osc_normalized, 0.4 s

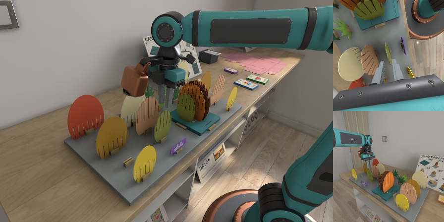R 403 316 186, 0 0 -100, -97 -25 0, 20. Camera -91 628 520, 71 -46 -53, -51 -86 6

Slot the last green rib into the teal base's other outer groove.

[0.001, 0.000, -0.044, 0.011, -0.001, 0.040, 0.63]
